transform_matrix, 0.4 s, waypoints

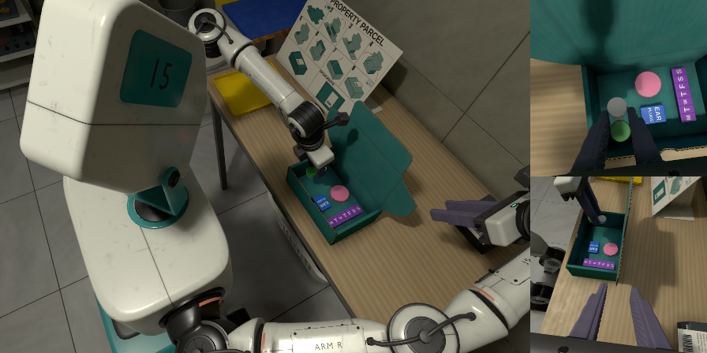R 593 -236 255, -3 57 -82, 100 0 -3, 35. L 492 55 99, 31 0 -95, 0 -100 0, 28. Base. Camera 73 -311 891, 30 44 -85, 87 -49 5
right matrix: 0.022 0.999 -0.026 0.593 0.819 -0.003 0.574 -0.236 0.574 -0.034 -0.818 0.255; gripper: 0.035
left matrix: 0.952 -0.002 0.307 0.492 -0.001 -1.000 -0.003 0.055 0.307 0.003 -0.952 0.099; gripper: 0.028
base: 0.000 0.000 0.000

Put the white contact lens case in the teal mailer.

right matrix: 0.023 0.999 -0.027 0.594 0.819 -0.003 0.574 -0.236 0.573 -0.035 -0.819 0.255
left matrix: 0.951 0.001 0.310 0.492 0.002 -1.000 -0.004 0.056 0.310 0.004 -0.951 0.027; gripper: 0.015
